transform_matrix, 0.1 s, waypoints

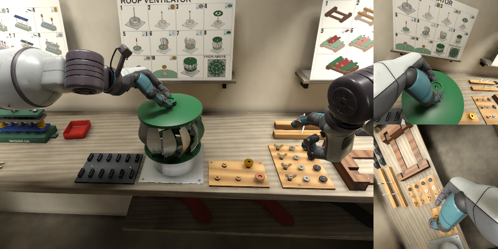R 779 -318 199, 64 60 -47, -11 -54 -83, 25, tips 21 26 153, 22 89 155, 9 54 92. L 758 68 242, 37 -62 -70, -87 -50 -1, 21, tips 22 -30 153, 22 -87 155, 9 -56 79. Base. Camera 196 -264 574, 75 36 -55, 41 -91 -3
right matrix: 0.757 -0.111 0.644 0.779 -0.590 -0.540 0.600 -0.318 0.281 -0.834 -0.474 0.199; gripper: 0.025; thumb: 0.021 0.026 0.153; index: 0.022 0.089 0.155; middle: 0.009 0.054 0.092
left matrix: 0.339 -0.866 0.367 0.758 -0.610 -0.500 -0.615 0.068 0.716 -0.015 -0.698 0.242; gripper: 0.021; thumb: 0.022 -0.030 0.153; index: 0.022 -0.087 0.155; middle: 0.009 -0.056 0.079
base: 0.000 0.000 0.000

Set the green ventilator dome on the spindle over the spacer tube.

right matrix: 0.758 -0.114 0.643 0.779 -0.590 -0.541 0.599 -0.318 0.279 -0.833 -0.477 0.198; thumb: 0.021 0.027 0.153
left matrix: 0.339 -0.866 0.367 0.758 -0.609 -0.500 -0.616 0.068 0.717 -0.015 -0.697 0.236; gripper: 0.006; thumb: 0.024 -0.051 0.148; index: 0.025 -0.066 0.150; middle: 0.009 -0.055 0.079
